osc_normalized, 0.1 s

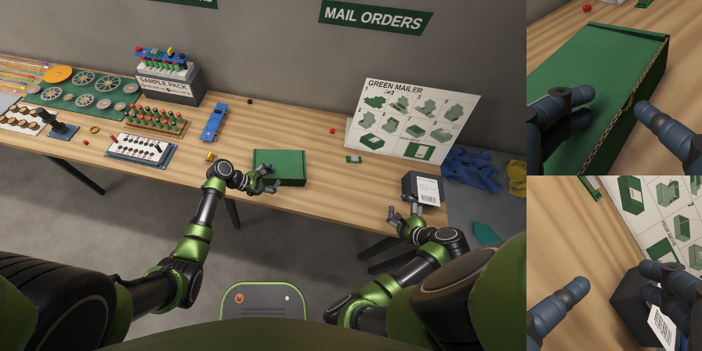R 424 -489 98, 90 -13 -42, 29 -54 79, 42, tips 0 -30 146, 12 29 147, -12 29 147. L 548 -43 83, 53 -68 -50, -85 -46 -27, 35, tips 0 26 145, 12 -25 146, -12 -26 146. Base. Head 0 60. Camera 97 -2 878, 50 0 -87, 0 -100 0

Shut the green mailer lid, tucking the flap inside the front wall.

[-0.035, -0.160, -0.027, -0.161, 0.019, 0.034, 0.34, 0.000, 0.000, 0.000, 0.000, 0.000, 0.000, 0.000, 0.000, 0.000, 0.002, 0.000, -0.001, 0.000, 0.000, 0.000, 0.44, 0.000, 0.000, 0.000, 0.000, 0.000, 0.000, 0.000, 0.000, 0.000, 0.000, 0.000, 0.000, 0.000, 0.000]
